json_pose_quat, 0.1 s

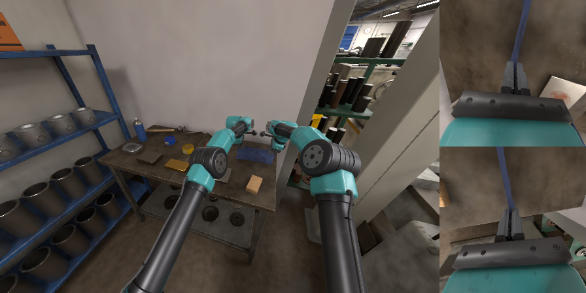R 833 -185 118, 21 24 -95, 98 -10 19, 3. L 855 2 118, 17 -27 -95, -97 10 -20, 3. Camera 57 14 659, 81 13 -57, 16 -99 0
{"right": {"position": [0.833, -0.185, 0.118], "rotation": [0.016, -0.726, -0.669, -0.160], "gripper": 0.003}, "left": {"position": [0.855, 0.002, 0.118], "rotation": [0.028, 0.650, -0.742, 0.160], "gripper": 0.003}}

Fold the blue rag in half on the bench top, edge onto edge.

{"right": {"position": [0.816, -0.186, 0.100], "rotation": [0.018, -0.727, -0.669, -0.151], "gripper": 0.001}, "left": {"position": [0.839, 0.004, 0.101], "rotation": [0.032, 0.654, -0.741, 0.151], "gripper": 0.005}}
